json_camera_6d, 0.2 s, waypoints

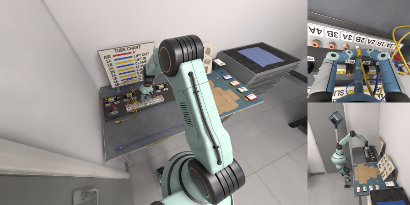R -72 -34 825, -18 60 78, -98 -3 -20, 14, tips 0 -15 145, 14 8 145, -13 8 145. Base. Head -20 53. Camera 709, 0 -60 -80
{"arm": {"position": [-0.072, -0.034, 0.825], "rotation": [0.093, 0.797, -0.597, -0.980, -0.032, -0.196], "gripper": 0.014, "thumb": [0.000, -0.015, 0.145], "index": [0.014, 0.008, 0.145], "middle": [-0.013, 0.008, 0.145]}, "base": [0.000, 0.000, 0.000], "head": [-0.350, 0.926]}

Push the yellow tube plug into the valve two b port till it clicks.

{"arm": {"position": [-0.072, -0.037, 0.821], "rotation": [0.094, 0.796, -0.597, -0.980, -0.032, -0.196], "gripper": 0.026, "thumb": [0.000, -0.021, 0.145], "index": [0.019, 0.011, 0.146], "middle": [-0.020, 0.011, 0.146]}, "base": [0.000, 0.000, 0.000], "head": [-0.350, 0.926]}
